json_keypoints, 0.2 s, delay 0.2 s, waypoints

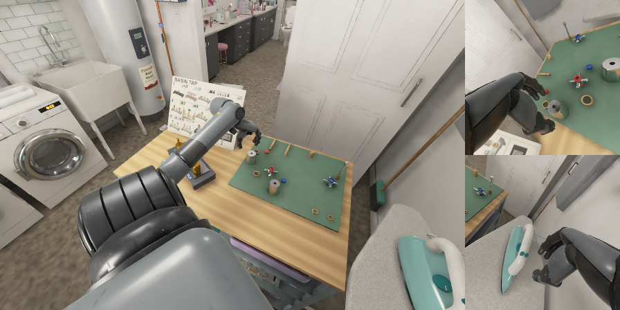R 527 -238 1108, 0 0 -100, 98 18 0, 34, tips 17 21 123, 26 72 125, 6 72 125, -15 72 121. L 515 518 1003, 1 -1 -100, -97 23 -1, 57, tips 17 -10 123, 27 -83 125, 6 -84 124, -13 -40 67. Base. Head 54 45. Camera 99 66 1546, 42 57 -71, 81 -59 0
{"right": {"points": [527.2, -237.2, 1228.5, 500.5, -242.6, 1108.5, 553.7, -232.9, 1108.5], "thumb": [16.6, 21.5, 123.4], "index": [25.8, 72.1, 124.8], "middle": [5.6, 72.0, 124.5], "ring": [-14.9, 72.4, 121.0]}, "left": {"points": [513.5, 518.5, 1123.3, 477.5, 526.4, 1002.8, 552.0, 508.7, 1003.7], "thumb": [16.8, -10.4, 123.5], "index": [26.9, -83.1, 124.7], "middle": [5.6, -83.7, 124.1], "ring": [-13.1, -40.3, 66.7]}, "base": [0.0, 0.0, 0.000], "head": [0.938, 0.787]}

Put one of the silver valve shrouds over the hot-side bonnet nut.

{"right": {"points": [527.7, -237.2, 1228.7, 500.0, -242.3, 1108.9, 553.6, -232.5, 1108.4], "thumb": [16.7, 21.2, 123.7], "index": [25.9, 72.5, 124.8], "middle": [5.6, 72.2, 124.1], "ring": [-15.0, 72.5, 121.0]}, "left": {"points": [531.4, 507.5, 1106.8, 495.8, 516.0, 986.2, 570.7, 498.9, 987.4], "thumb": [16.9, -10.1, 123.5], "index": [27.1, -83.2, 124.7], "middle": [5.6, -83.8, 124.1], "ring": [-13.4, -40.7, 65.2]}, "head": [0.940, 0.787]}
